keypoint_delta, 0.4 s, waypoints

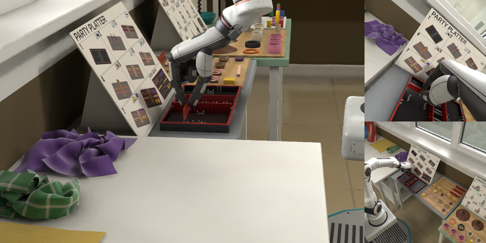R -2 473 1398, -8 100 3, -96 -9 26, 0, tips 21 57 176, 23 77 178, 9 64 89, -14 61 80, -31 59 72. Base. Camera 1266, -1 35 94, 100 4 0

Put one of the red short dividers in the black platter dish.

R503504510502500489494499491t501512496i502488496m500499500r500500500l501500501 B500500500
